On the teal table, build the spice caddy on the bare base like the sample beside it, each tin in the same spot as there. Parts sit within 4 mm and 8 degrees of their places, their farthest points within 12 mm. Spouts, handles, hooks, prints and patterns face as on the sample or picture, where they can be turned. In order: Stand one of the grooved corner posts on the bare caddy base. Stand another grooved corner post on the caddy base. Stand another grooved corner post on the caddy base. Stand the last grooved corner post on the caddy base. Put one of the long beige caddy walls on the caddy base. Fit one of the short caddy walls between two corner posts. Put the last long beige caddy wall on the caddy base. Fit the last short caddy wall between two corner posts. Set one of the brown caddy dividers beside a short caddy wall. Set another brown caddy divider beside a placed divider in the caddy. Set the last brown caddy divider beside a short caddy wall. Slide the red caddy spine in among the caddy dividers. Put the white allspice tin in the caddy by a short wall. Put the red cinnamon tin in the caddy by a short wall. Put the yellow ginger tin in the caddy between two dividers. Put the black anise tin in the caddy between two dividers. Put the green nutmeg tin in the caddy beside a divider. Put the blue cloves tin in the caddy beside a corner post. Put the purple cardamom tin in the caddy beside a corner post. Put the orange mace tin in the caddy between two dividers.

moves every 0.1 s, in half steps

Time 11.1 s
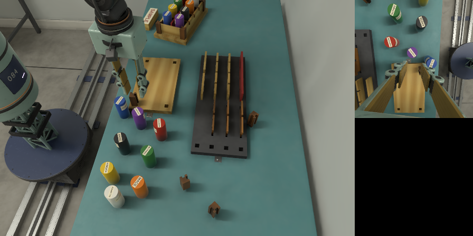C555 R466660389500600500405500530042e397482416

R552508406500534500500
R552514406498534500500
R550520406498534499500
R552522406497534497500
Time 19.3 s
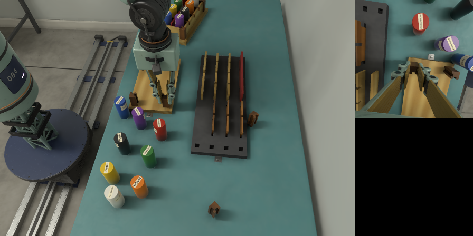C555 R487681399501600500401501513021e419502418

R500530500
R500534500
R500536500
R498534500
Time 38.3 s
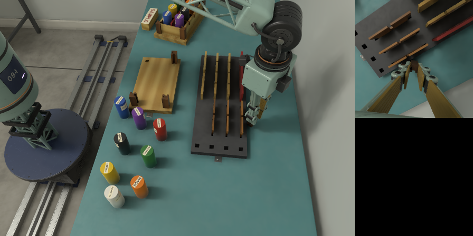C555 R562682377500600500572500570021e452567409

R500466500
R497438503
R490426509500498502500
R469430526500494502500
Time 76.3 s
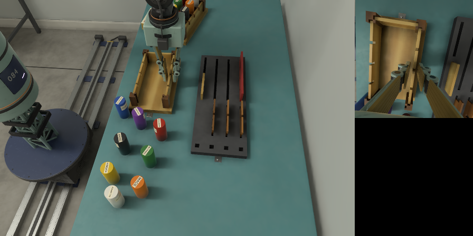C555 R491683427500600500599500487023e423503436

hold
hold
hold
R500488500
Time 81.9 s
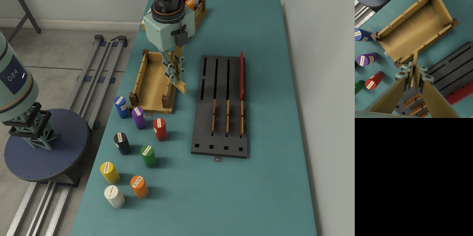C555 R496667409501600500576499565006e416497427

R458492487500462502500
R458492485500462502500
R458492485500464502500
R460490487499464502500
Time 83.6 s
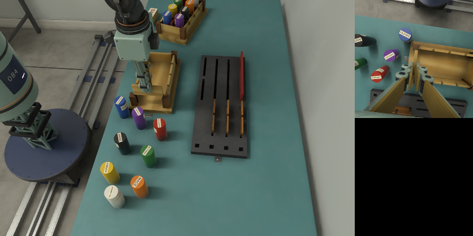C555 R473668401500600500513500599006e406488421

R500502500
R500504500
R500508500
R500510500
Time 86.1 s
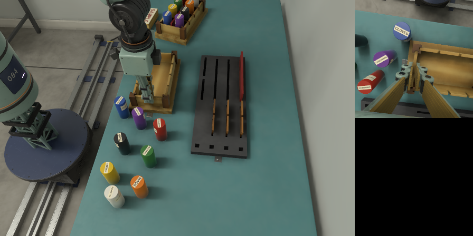C555 R473683401500600500513500599007e414497418

hold
hold
hold
hold
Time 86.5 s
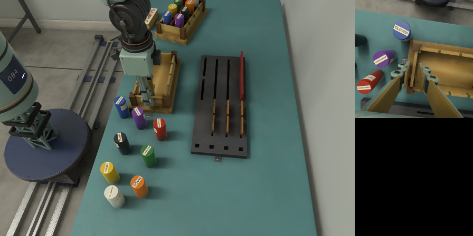C555 R473683401500600500513500599023e415497418

hold
R500486500
R500468500
R500446500
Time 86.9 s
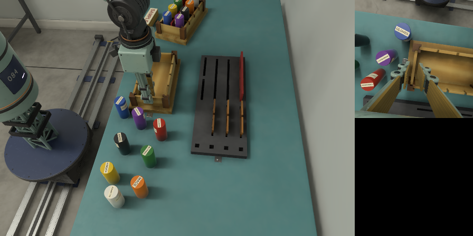C555 R473679401500600499513500599023e413495419

R502438500500504500500
R515450494502512500500
R528474489502522501500
R542496486500532502500
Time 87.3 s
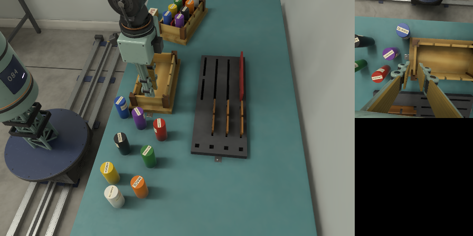C555 R477670399500600500524500597023e408490420

R546504485500538502500
R547506483500538500500
R547510483500538498500
R546506485500538498500
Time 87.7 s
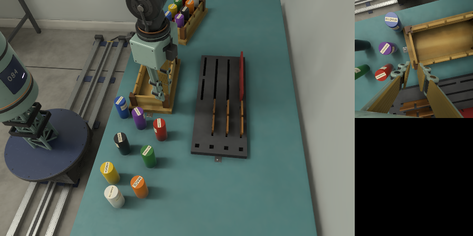C555 R487671396499600500551500586023e413496418

R548506485500538498500
R547508483500538498500
R547506483500538498500
R547508483498538499500
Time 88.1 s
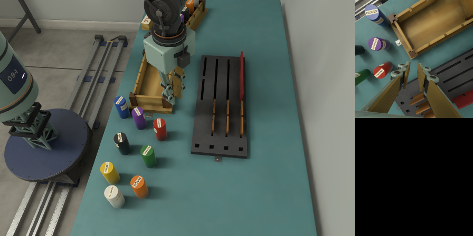C555 R497672393499600501573500568023e419502416

R547506483498538499500
R546506485499536496500
R547506483499536496500
R547508483500538498500
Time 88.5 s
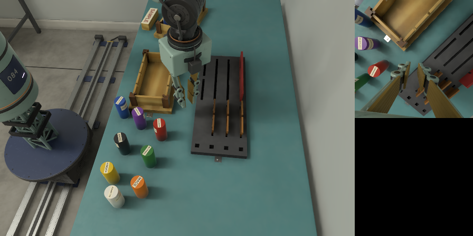C555 R507673389499600500589501545023e424509415

R548508485500538498500
R546506485500538498500
R546506485499536496500
R549508482497536497500
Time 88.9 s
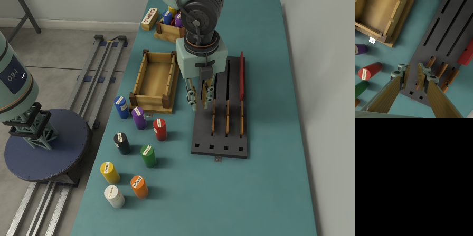C555 R518675386499600500598501518023e429516413

R545508483498538499500
R544506486500536498500
R538506487500532498500
R532504488499524496500
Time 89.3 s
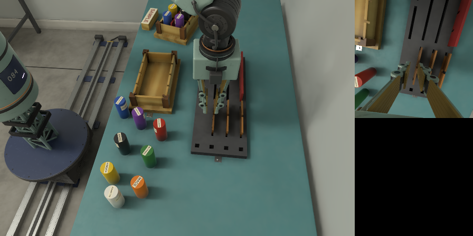C555 R527676383499600500600501492023e434524411

R521504493500516498500
R509502496500508498500
R504500499
hold
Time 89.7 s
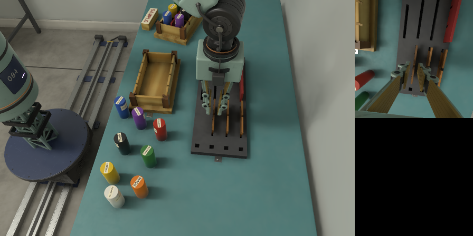C555 R529676382499600500599501487023e435527411

hold
R500510500
R500520500
R500536500
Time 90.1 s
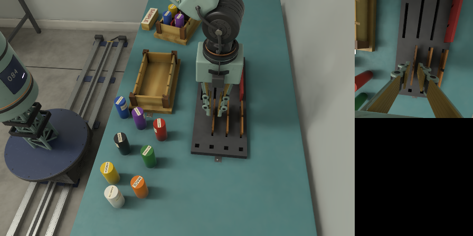C555 R529679382500600500599500487023e436527411

R500542500
R500536500
R500522500
R500506500
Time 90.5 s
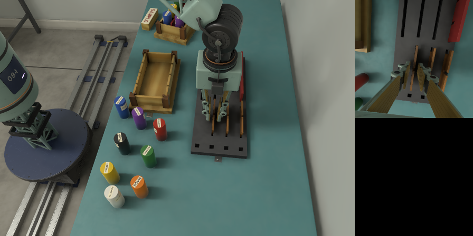C555 R529686382500600500599500487023e438532410

R500502500
hold
R498500500500500500477
R500500500
hold
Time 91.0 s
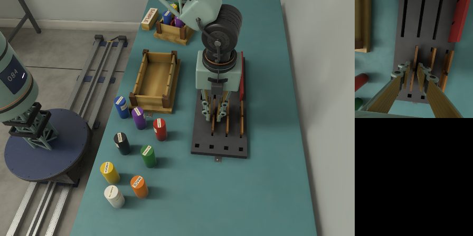C555 R529686382500600500599500487018e438531410

hold
hold
hold
hold
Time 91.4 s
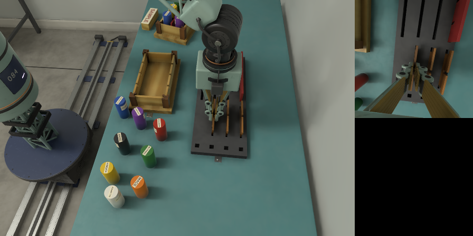C555 R529686382500600500599500487004e438532410

hold
hold
hold
R500484500
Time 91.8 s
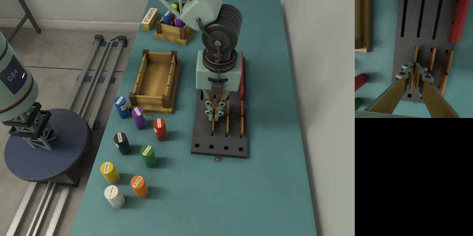C555 R529686382500600500599500487004e438532410

R498468500
R495448503500498500500
R489442507500494500500
R470446519500482502500
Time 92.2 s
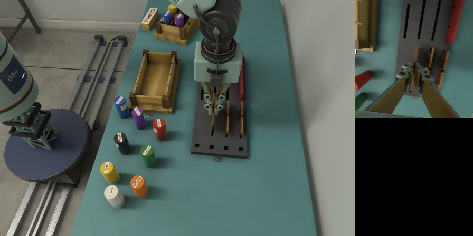C555 R527677383500600500599500489004e434525411

R450456532500470502500
R437472539500464502500
R433480540500462502500
R433488540501460504500
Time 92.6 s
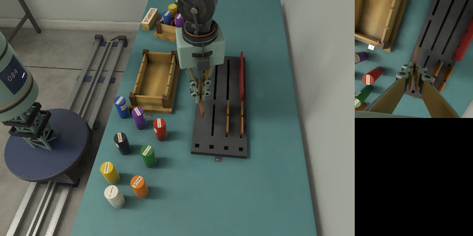C555 R515670390502600499599498514004e426511416

R434490542501460504500
R436490542501460504500
R436490542501462504500
R434490542501462504500
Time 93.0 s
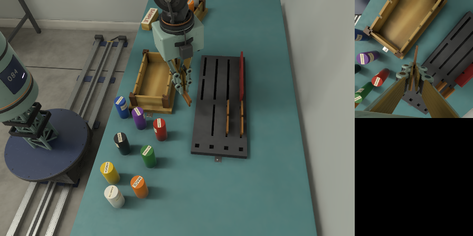C555 R501667399502600499590499543004e418500421

R433488540501462504500
R433488540501460504500
R436490542501460504500
R436492542501462504500
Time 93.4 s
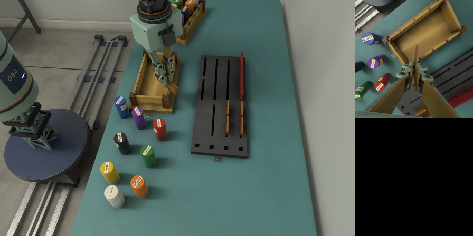C555 R487665408502600499574499567004e410491426

R435494540501464506500
R448504533503470503500
R462518523503476503500
R480526513
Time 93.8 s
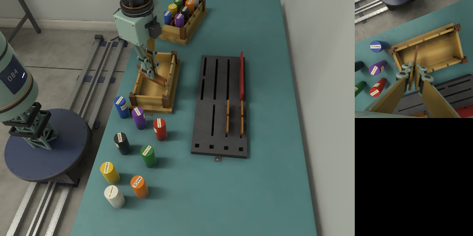C555 R475666415501600499557500582004e406486430

R493524506500496502500
R500514500
hold
R500500500
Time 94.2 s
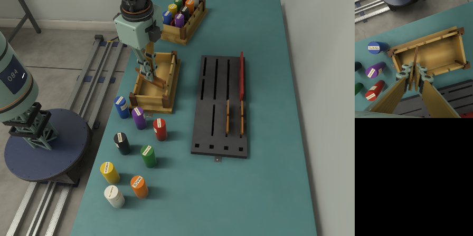C555 R475669415500600500555500583004e408488429

hold
R500502500500498500500
R500510500500484500500
R500520500500470500500
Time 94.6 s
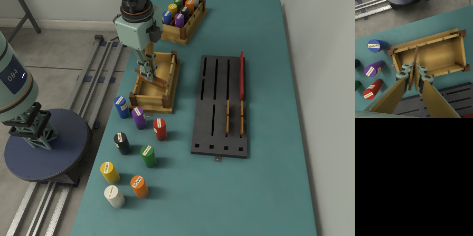C555 R475671415500600500548500588004e408489429

R500526500500464500500
R498524499500464500500
R500516498500464500500
R500508500500466500500
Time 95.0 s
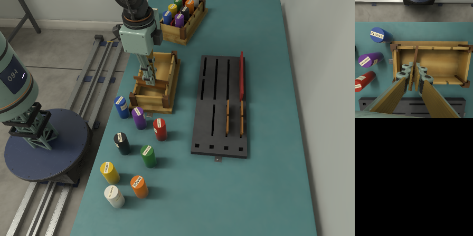C555 R474675415500600500523500597004e411491428

R500504500500476500500
R500506500500486500500
R500514500
R498522500
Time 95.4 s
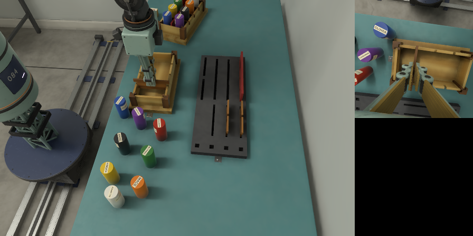C555 R475677415500600500514500599004e412492428

R498518500
hold
hold
hold
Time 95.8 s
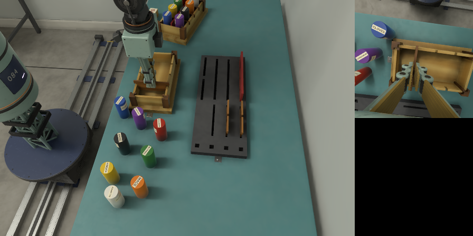C555 R474678415500600500514500599004e413493428

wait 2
R500506500
R500510500
R500514500
R500514500
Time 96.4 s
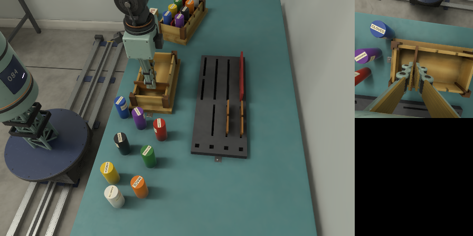C555 R474680415500600500514500599004e414495428

R500514500
R500512500
R498512500
R498514500
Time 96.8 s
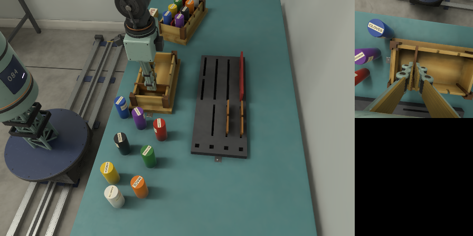C555 R474682415500600500514500599004e416496427

hold
R498508500500498500515
hold
R500508500500500500500
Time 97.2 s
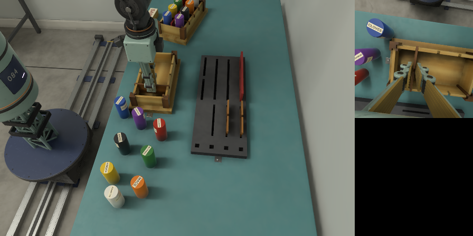C555 R474684415500600500513500599019e416497427

hold
hold
hold
hold
